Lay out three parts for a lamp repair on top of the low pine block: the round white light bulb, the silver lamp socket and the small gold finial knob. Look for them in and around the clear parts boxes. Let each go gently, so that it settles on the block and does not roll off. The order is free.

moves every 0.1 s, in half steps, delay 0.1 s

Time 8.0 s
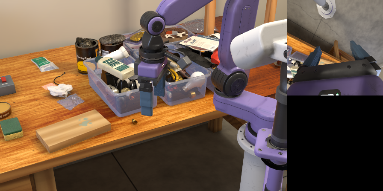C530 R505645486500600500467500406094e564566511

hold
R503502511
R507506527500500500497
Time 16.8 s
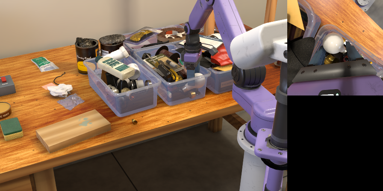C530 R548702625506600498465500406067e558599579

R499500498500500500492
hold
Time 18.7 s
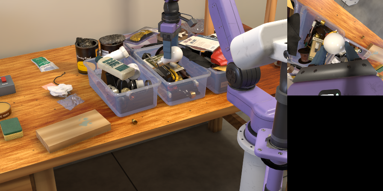C530 R521668611499600498460498408060e551581559

R409520446500506506500
R409520446498506508500
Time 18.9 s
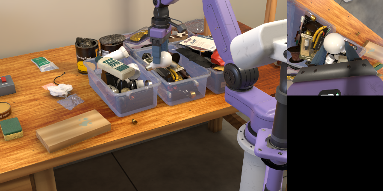C530 R511670605497600498459497409060e546581556

R409520446500504508500
R409520446500504508500
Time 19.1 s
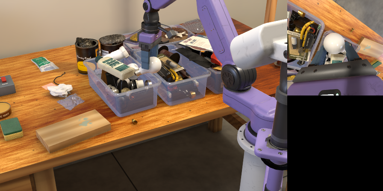C530 R501672599494600498457495410060e540582553

R409520446500506508500
R409520446500506508500
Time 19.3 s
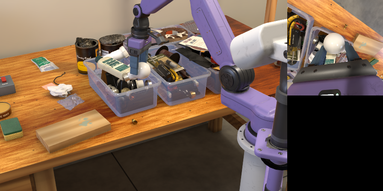C530 R491674593491600498455494411060e535583551

R408520448500504508500
R408518448500504508500
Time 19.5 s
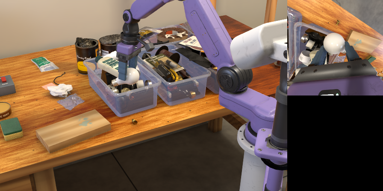C530 R480677587488599498454493412060e529584548

R411520447500506508500
R409520446500506508500
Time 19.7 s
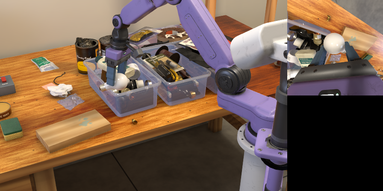C530 R470679581485599498452491413060e524586546

R409520446500504506500
R409520446500504506500
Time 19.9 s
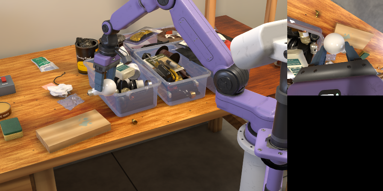C530 R460681575483598499450490414060e518589543

R411520447500506508500
R409520446500506508500
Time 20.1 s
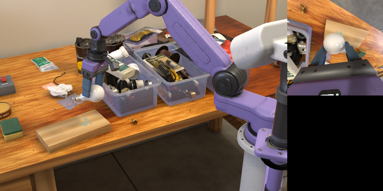C530 R450684569480598499449489415060e512592540

R409520446500504508500
R414524450500504508500
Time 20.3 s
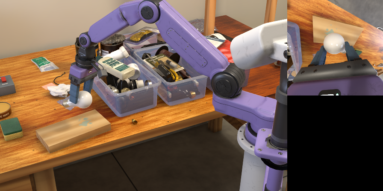C530 R439686563478597499448488416060e506596536

R432542461500504506500
R452558472501502504500
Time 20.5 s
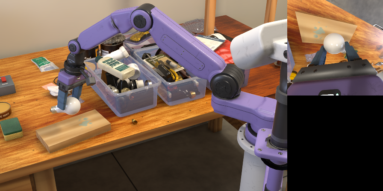C530 R430689557475597500447486417060e500601533

R475554487
R493540496499500502500
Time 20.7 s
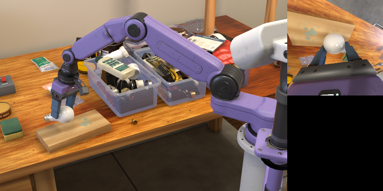C530 R426696554474597500446486417060e496607531

R502520501
R501506502
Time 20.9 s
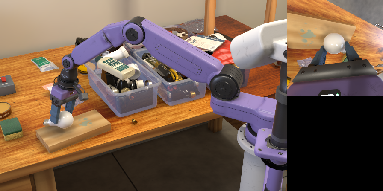C530 R426700554473596500446485417060e494610532

hold
hold
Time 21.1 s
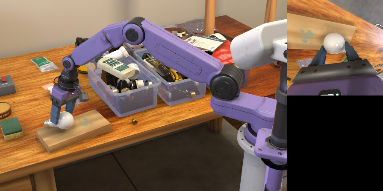C530 R425700554473596500447485417060e494610532

R500512500
R500524500499500498500
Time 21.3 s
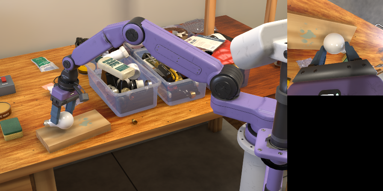C530 R426700555473596500446485417060e494610532

R500520500
R502512501
